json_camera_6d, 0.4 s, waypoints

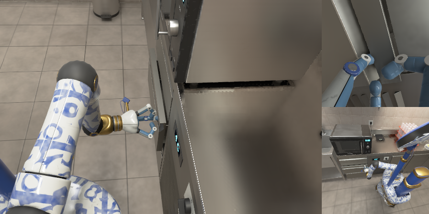R -10 47 1022, 93 -8 34, 35 16 -92, 13, tips 0 -6 150, 17 10 109, -16 9 109. Camera 965, 8 -63 -77
{"arm": {"position": [-0.010, 0.047, 1.022], "rotation": [-0.023, -0.984, -0.179, 0.354, 0.160, -0.921], "gripper": 0.013, "thumb": [0.000, -0.006, 0.150], "index": [0.017, 0.010, 0.109], "middle": [-0.016, 0.009, 0.109]}}

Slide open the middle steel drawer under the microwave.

{"arm": {"position": [-0.096, 0.045, 1.008], "rotation": [-0.029, -0.981, -0.192, 0.350, 0.169, -0.921], "gripper": 0.017, "thumb": [0.000, 0.012, 0.139], "index": [0.017, 0.010, 0.109], "middle": [-0.016, 0.009, 0.109]}}
